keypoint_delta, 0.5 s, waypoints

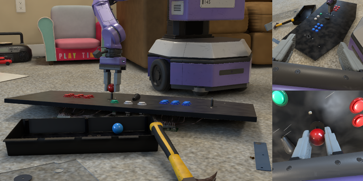R -96 295 1370, -4 99 -12, -88 2 47, 33. L 566 49 1472, -89 32 -33, -22 33 92, 94. Camera 389, 0 22 98, 100 1 0

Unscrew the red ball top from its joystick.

R501498500493505537504497465 L500500500500500500500500500
